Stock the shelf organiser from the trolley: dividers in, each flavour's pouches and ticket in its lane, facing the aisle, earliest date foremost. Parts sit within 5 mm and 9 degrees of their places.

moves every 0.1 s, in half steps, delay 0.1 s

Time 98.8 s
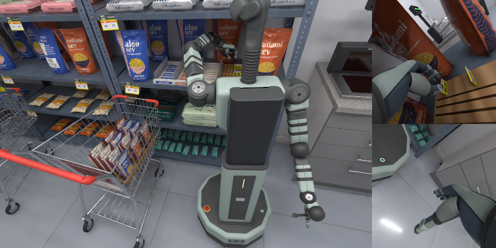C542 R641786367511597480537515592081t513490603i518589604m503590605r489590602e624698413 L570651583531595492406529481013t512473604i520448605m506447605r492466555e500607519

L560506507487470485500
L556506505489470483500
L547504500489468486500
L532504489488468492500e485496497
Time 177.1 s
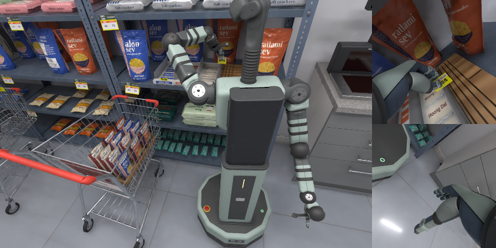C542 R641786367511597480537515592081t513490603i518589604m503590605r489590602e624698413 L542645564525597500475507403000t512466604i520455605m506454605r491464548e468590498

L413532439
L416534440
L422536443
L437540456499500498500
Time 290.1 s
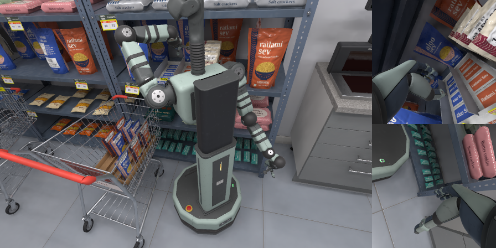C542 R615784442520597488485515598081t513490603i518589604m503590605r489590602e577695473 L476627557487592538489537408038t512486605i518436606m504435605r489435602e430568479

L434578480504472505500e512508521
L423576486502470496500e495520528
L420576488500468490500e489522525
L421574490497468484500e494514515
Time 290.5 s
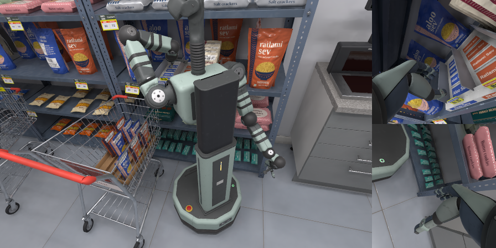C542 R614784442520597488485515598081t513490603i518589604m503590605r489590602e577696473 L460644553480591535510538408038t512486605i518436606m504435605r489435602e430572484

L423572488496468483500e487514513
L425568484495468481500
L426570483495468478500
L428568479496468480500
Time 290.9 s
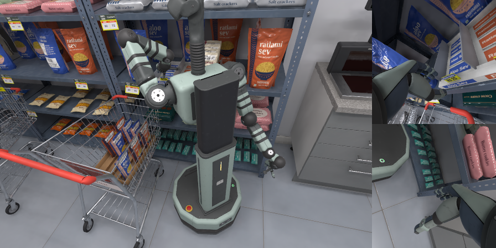C542 R615784442520597488485515598081t513490603i518589604m503590605r489590602e577695473 L445659550486595528537531412038t512486605i518436606m504435605r489435602e425577487

L431568476495468481500
L433566472492468481500
L436566470493468479500
L438566466495466481500
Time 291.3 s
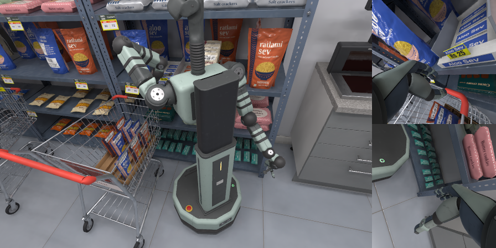C542 R614784442520597488485515598081t513490603i518589604m503590605r489590602e577695473 L431674544494598521561520423038t512486605i518436606m504435605r489435602e416585488

L439566464493466482500e456546500
L443566462493468482500
L442566458493468482500
L443568453492468484500
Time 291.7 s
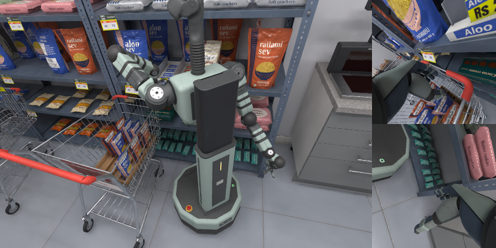C542 R614784442520597488485515598081t513490603i518589604m503590605r489590602e577695473 L418689535503599516580507440038t512486605i518436606m504435605r489435602e406594487

L446568451490468482500
L449570448489470480500
L451572447488472479500
L455574452489478480500e453556459
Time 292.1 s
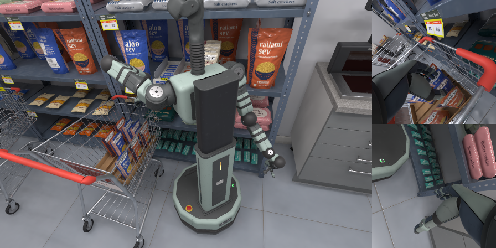C542 R614784442520597488485515598081t513490603i518589604m503590605r489590602e577695473 L409703526513599510590493457038t512486605i518436606m504435605r489435602e399601483

L462574461489484480500
L471568472492490484500
L480558483494496489500
L494542492
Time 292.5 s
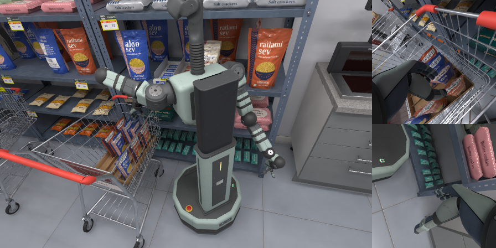C542 R614784442520597488485515598081t513490603i518589604m503590605r489590602e577695472 L402719517525597505592477468038t512486605i518436606m504435605r489435602e390614474

L500526497499500498500
L502510499
L502502499
hold
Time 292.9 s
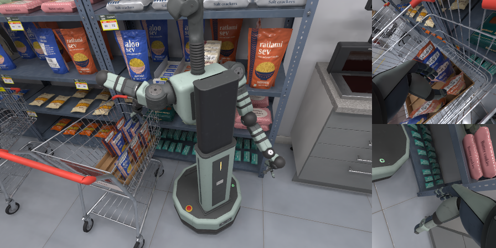C542 R614784442520597488485515598081t513490603i518589604m503590605r489590602e577695472 L402723517526596504592477469038t512486605i518436606m504435605r489435602e390616475

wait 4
L503498500
hold
hold
hold
L500508500502500499500
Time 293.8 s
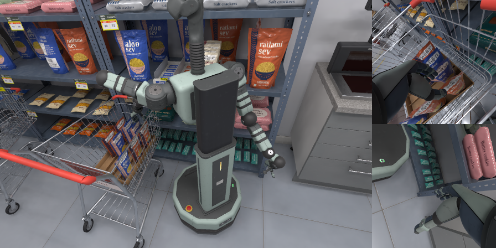C542 R614784442520597488485515598081t513490603i518589604m503590605r489590602e577695472 L402723517526596504592477468038t512486605i518436606m504435605r489435602e390616475

L497520500
L496536501500498497500
L496548501500498497500
L498554501500500497500
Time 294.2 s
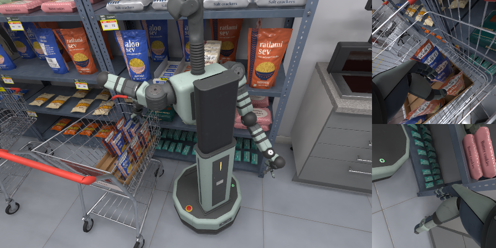C542 R614784442520597488485515598081t513490603i518589604m503590605r489590602e577695472 L401729517527596505592475469038t512486605i518436606m504435605r489435602e390621477

L498554501502500499500
L500552500502500499500
L500552500e502540509
L500550500e505544506
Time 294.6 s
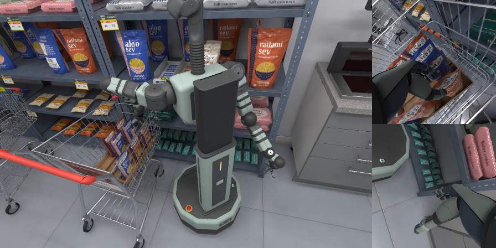C542 R614784442520597488485515598081t513490603i518589604m503590605r489590602e577695473 L401740518529596505592474469038t512486605i518436606m504435605r489435602e391630479

L503544500e509536511
L503532500
L502520499
L502510499
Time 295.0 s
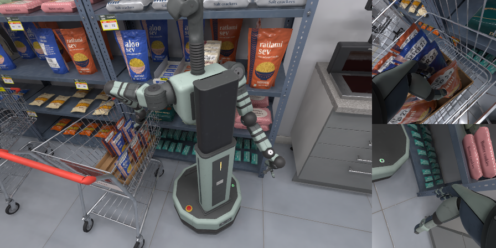C542 R614784442520597488485515598081t513490603i518589604m503590605r489590602e577695472 L401749518528596505592475469038t512486605i518436606m504435605r489435602e393636481

hold
hold
L500498500t500497500i500503500m500502500r500502500
Lt500494500i500506500m500505500r500505500
Lt500494500m500505500r500505500
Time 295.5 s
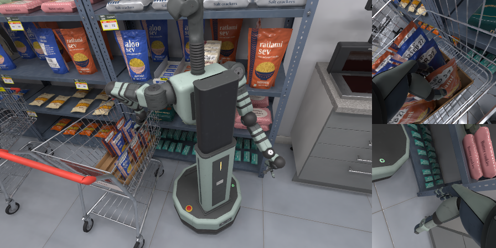C542 R614784442520597488485515598081t513490603i518589604m503590605r489590602e577695472 L401750518528596505592475469036t512485605i518437606m504436605r489436602e393636481

Lt500495500i500506500m500505500r500505500
Lt500495500i500506500m500505500r500505500
Lt500495500i500506500m500505500r500505500
Lt500495500i500507500m500506500r500505500
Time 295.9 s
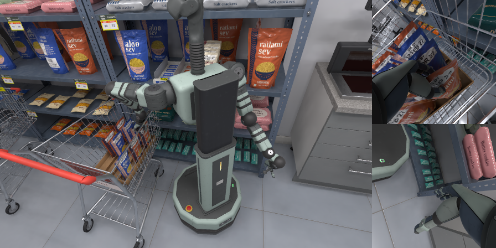C542 R614784442520597488485515598081t513490603i518589604m503590605r489590602e577695472 L401750518528596505592475469024t513479605i518444606m504442606r489442602e393636481

Lt500494500i500507500m500506500r500505500
Lt500494499i500508499m500506499r500505500
Lt500493499m500506499r500506500
Lt500493499m500506499r500506500
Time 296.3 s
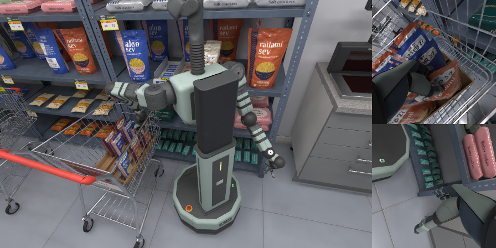C542 R614784442520597488485515598081t513490603i518589604m503590605r489590602e577695472 L401750518528596505592475469014t513476605i518450606m504448606r489448602e393636481

hold
Lt500497499m500501499r500504500
Lt500495498i499504499m500501499r500506499
hold
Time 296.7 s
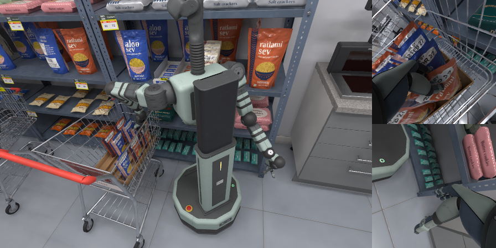C542 R614784442520597488485515598081t513490603i518589604m503590605r489590602e577695472 L401750518528596505592475469009t513473605i518452606m503451605r489453603e393636481

Lt500495499
hold
hold
hold
L502494499
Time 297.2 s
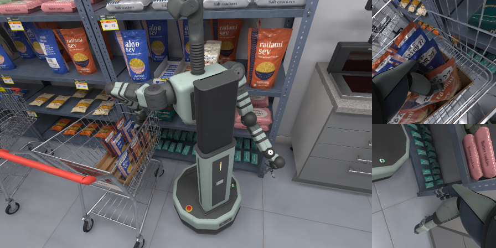C542 R614784442520597488485515598081t513490603i518589604m503590605r489590602e577695472 L401750518528596505592475469007t513472605i517454605m503451605r489456602e393636481

L502486499
L499470498t500497499
L499456498
L500438497
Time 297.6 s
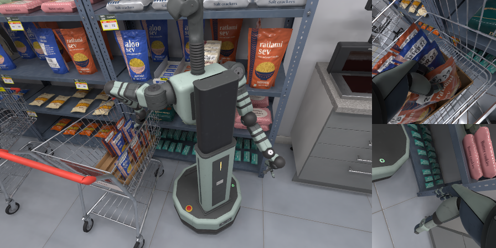C542 R614784442520597488485515598081t513490603i518589604m503590605r489590602e577695472 L401746518528596505592475469007t513472605i517454605m503451605r489457602e391632480

L500424497
L499412498
L499406498500500503500e490440469
L500402497501500504500
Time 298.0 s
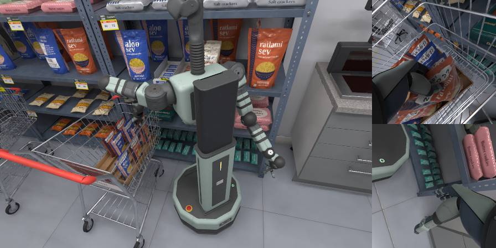C542 R614784442520597488485515598081t513490603i518589604m503590605r489590602e577695473 L401729518528596506592475469006t513472604i517454605m503452605r489457602e389619474

L502400496501500507500
L503400497502500512500
L502398499504500515500
L503404497504500515500
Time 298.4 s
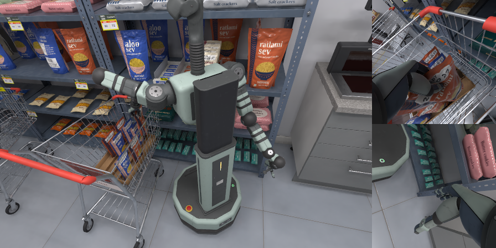C542 R614784442520597488485515598081t513490603i518589604m503590605r489590602e577695473 L401708518522597507593481468006t513472604i517454605m503452605r489457602e390605470

L503414497503500513500
L502438499502500509500
L502460499502500506500
L502480499
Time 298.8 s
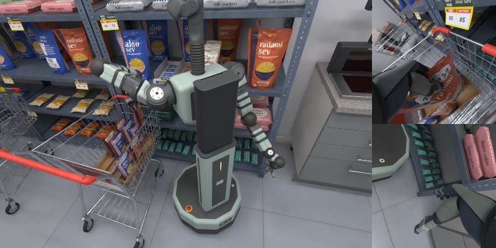C542 R614784442520597488485515598081t513490603i518589604m503590605r489590602e577695473 L401692517514598510594489468006t513472604i517454605m503452605r489457602e394596467

hold
hold
hold
L500500500
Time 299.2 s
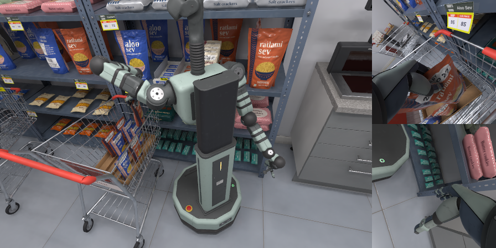C542 R614784442520597488485515598081t513490603i518589604m503590605r489590602e577695473 L401691517514599510594490468006t513472604i517454605m503452605r489457602e394595467

hold
hold
L502498499
L504490502500502500500
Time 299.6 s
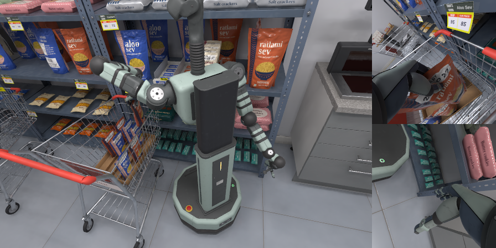C542 R614784442520597488485515598081t513490603i518589604m503590605r489590602e577695473 L401691518514599510594490468006t513472604i517454605m503452605r489457602e394595467

L508480506501506502500e501496494
L513468513501512504500
L518454516501516504500
L526438522503520503500
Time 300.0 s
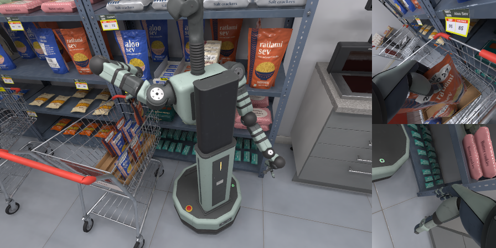C542 R614784442520597488485515598081t513490603i518589604m503590605r489590602e577695473 L402686520513599510592492462006t513472604i517454605m503452605r489457602e395592466

L531424529504526505500
L536412535504530507500
L541406537504532507500
L545404538505532506500e519466476
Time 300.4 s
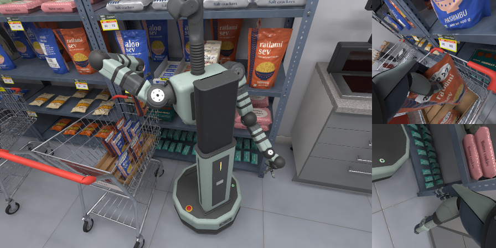C542 R614784442520597488485515598081t513490603i518589604m503590605r489590602e577695473 L409670526511599510583497445006t513472604i517454605m503452605r489457602e400583461

L547404539505534506500
L549408537505536506500
L555410538507536505500
L559414537507536505500
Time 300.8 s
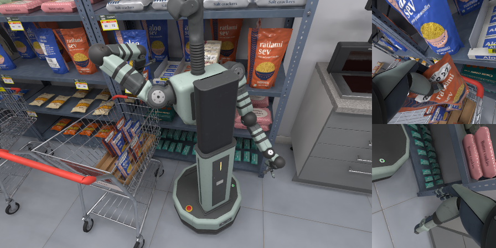C542 R614784442520597488485515598081t513490603i518589604m503590605r489590602e577695473 L419649535509599512566503425006t513471604i517454605m503452605r489457602e404577457

L563416536508536506500
L566422533509536505500
L571430532508536504500
L574436530510536502500
